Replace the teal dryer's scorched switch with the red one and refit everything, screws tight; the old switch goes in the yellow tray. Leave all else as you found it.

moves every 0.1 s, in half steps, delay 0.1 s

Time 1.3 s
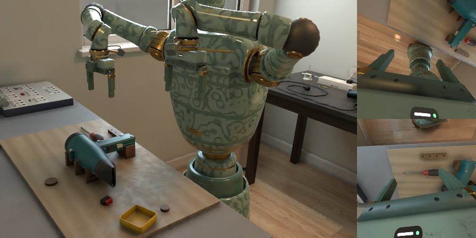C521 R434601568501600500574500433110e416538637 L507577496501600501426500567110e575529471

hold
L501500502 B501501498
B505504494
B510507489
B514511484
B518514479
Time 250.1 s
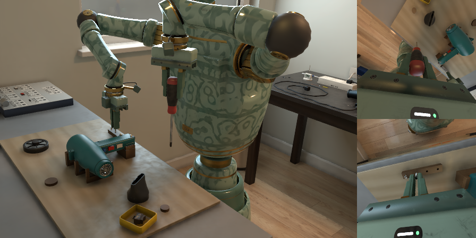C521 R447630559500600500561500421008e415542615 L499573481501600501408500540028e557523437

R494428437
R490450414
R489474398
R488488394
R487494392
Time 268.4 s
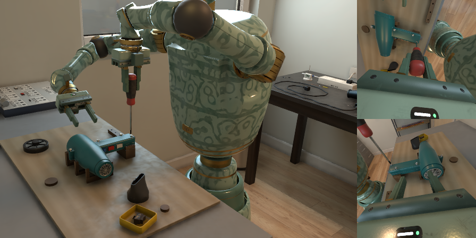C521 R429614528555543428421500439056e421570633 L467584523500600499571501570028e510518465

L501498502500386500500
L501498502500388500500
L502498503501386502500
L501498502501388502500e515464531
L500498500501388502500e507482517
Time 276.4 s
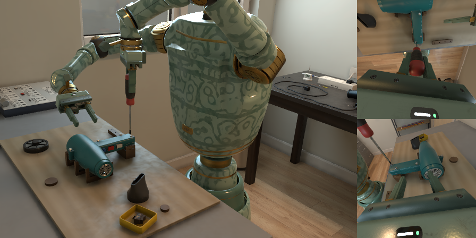C521 R428614528555543428421500439056e421570633 L467584523500600500460500592028e516501477

L500498500503388501500e500498504
L501498502500388500500e503492510
L501498502500388500500e506484519
L501500502501388502500
L500500500501396502500
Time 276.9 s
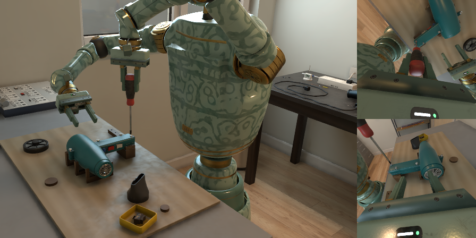C521 R428614528555543428421500439056e421570633 L466584523501600500401501511028e516500479

L500506500501428502500
L500510500500460500500
L500508500500486500500
L502508499
L502508499500500500500
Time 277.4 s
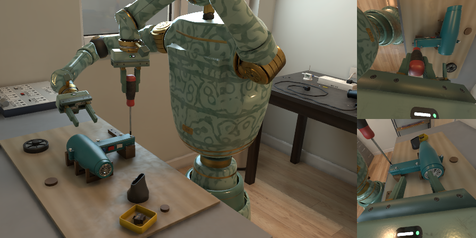C521 R429614529555543428421500439056e421570633 L466585523500600500407500464028e518494486

hold
L502508499500506500500
L502508499500526500500
L502510499499542498500
L500510500499532498500
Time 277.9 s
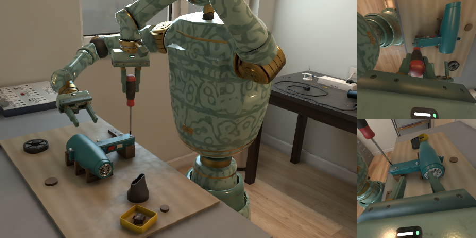C521 R429614529555543428421500439056e421570633 L466585523500600500403500475028e518495485

L502510499500514500500
hold
hold
hold
L502504499500480500500
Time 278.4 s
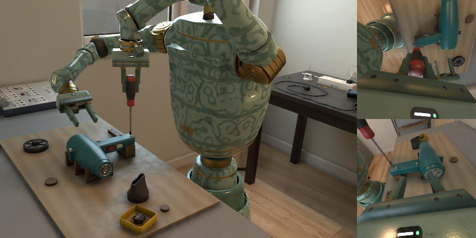C521 R429614528555543428421500439056e421570633 L466585523500600500401500484028e518496483

L502498499500460500500
L503492494500470500500
L506488490
L505492493500498500500
hold
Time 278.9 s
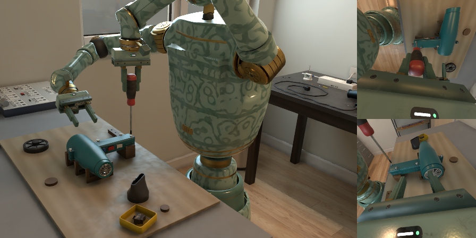C521 R429614528555543428421500439056e421570633 L467583522500600500407500465028e520494485

hold
hold
hold
L500502504
L500506509
L499512507
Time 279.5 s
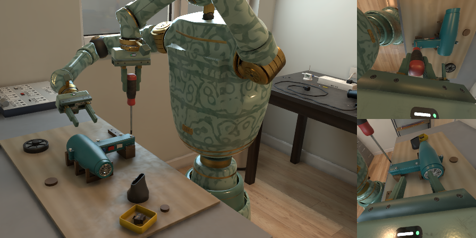C521 R429614528555543428421500439056e421570633 L467584522500600500407500464028e520494485

L502514503
hold
L502504499
hold
hold
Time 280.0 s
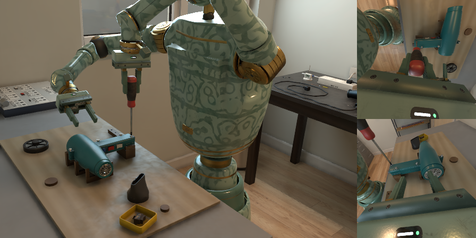C521 R429614528555543428421500439056e421570633 L467585523500600500407500464028e519494486

L502506499499550498500
L503506501497600499500
L502508499499618498500
L501508497499618498500
L502508499499622498500
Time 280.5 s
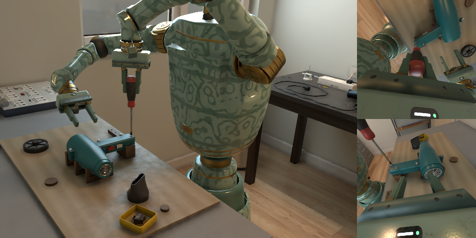C521 R429614529555543428421500439056e421570633 L467585523500600499402500521028e516501478

L500508500499622498500
L499508498499620498500
L501508497502620499500
L501508497502622499500
L500508500500620500500
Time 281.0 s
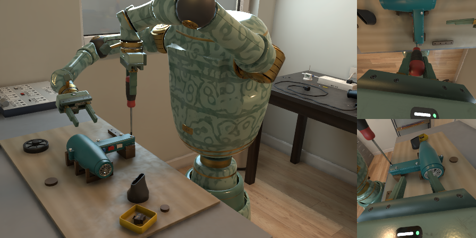C521 R429614529555543428421500439056e421570633 L467585523501600499476501597028e510515467

L500508500500620500500
L500508500502622499500
L499508498502620499500
L499508498502620499500
L500508500502620499500e485568490
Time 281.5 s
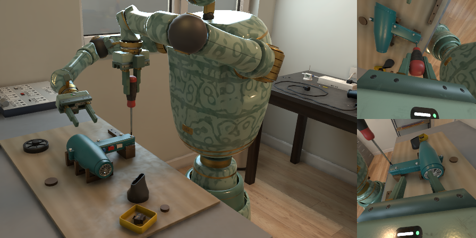C521 R429614528555543428421500439056e421570633 L467585523500600499577501564028e506529463

L500508500502622499500e484572495
L500508500502622499500e488568495
L502508499502620499500e488568500
L502508499501620497500e489568504
L500508500501622497500e491548505
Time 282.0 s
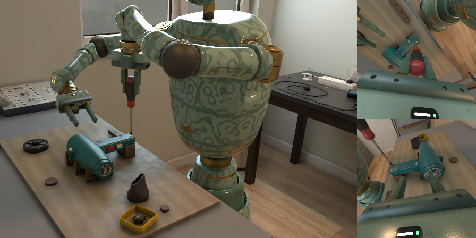C521 R429614528555543428421500439056e421570633 L467585523499600499591500459028e503544462

L500508500501622497500e497524502
L500508500501622497500e500512500
L500508500501620497500e500510500
L500508500499620498500e498510501
L500508500499620498500e498508501
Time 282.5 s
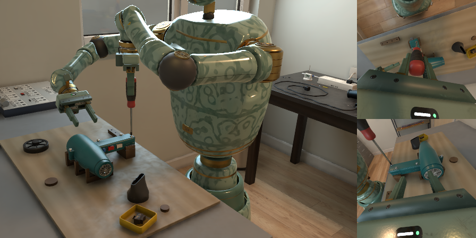C521 R429614528555543428421499439056e421570633 L466585523499600500503500400028e501550463

L500508500499622498500e500504500
L502508499499620498500e500504500
L502508499499616498500e500502500
L500508500497582499500e497506504
L499506498497546499500e497510504
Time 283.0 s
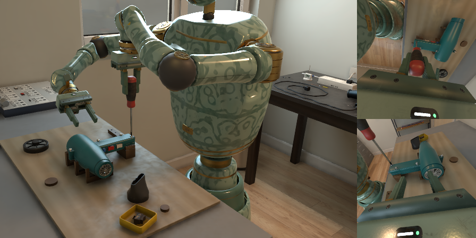C521 R429614529555543428421500439056e421570633 L466585523500600501412500453028e501550463

L501496497500520500500
L501488497500508500500
L502486499
L501492502498500501500
hold
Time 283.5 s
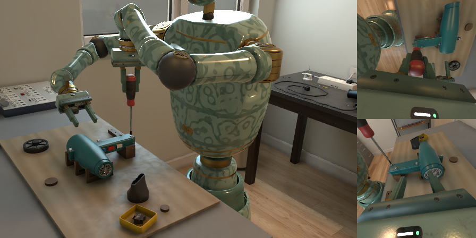C521 R429614528555543428421500439056e421570633 L466584523500600500404500473028e501549463

hold
hold
L503500501500454500500
L503500501500406500500
L502498499501390502500
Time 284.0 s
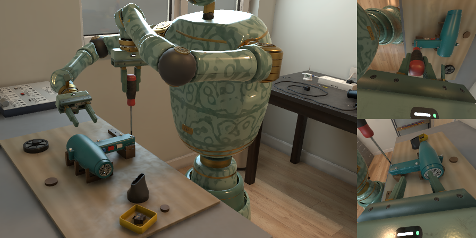C521 R428614528555543428421500439056e421570633 L467584523500600499413500451028e501547463

L502498499501390502500
L502498499501388502500
L502498499501388502500
L502498499501388502500
L503498501501390502500
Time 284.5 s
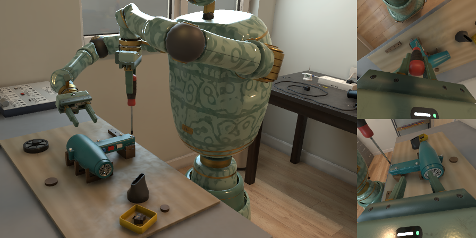C521 R428614528555543428421500439056e421570633 L467584523500600500499500400028e505532462

L503498501501388502500
L504498500500388500500
L504498500500388500500
L503498501501390502500
L504498503501390502500
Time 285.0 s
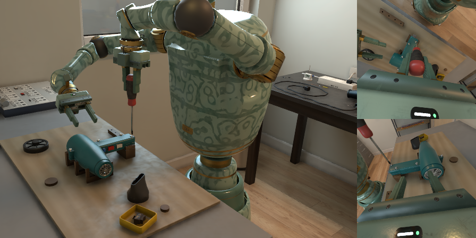C521 R429614528555543428421500439056e421570633 L467584523500600500587500450028e510518465

L504498503500390500500
L501498502500388500500
L501498502501390502500
L501498502501390502500
L501500502501388502500e512472525
